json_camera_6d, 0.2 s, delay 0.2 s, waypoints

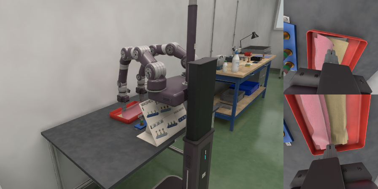R 0 53 1803, 3 94 34, -78 -19 60, 2. L -147 121 1632, 4 94 35, -78 -19 60, 2. Base. Camera 761, -4 -94 -34
{"right": {"position": [0.000, 0.053, 1.803], "rotation": [-0.631, 0.281, -0.723, -0.775, -0.186, 0.604], "gripper": 0.002}, "left": {"position": [-0.147, 0.121, 1.632], "rotation": [-0.630, 0.291, -0.720, -0.776, -0.190, 0.601], "gripper": 0.002}, "base": [0.000, 0.000, 0.000]}

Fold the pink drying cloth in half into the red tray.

{"right": {"position": [-0.010, 0.064, 1.816], "rotation": [-0.636, 0.279, -0.719, -0.771, -0.188, 0.609], "gripper": 0.003}, "left": {"position": [-0.157, 0.132, 1.644], "rotation": [-0.636, 0.291, -0.715, -0.771, -0.195, 0.606], "gripper": 0.003}, "base": [0.000, 0.000, 0.000]}
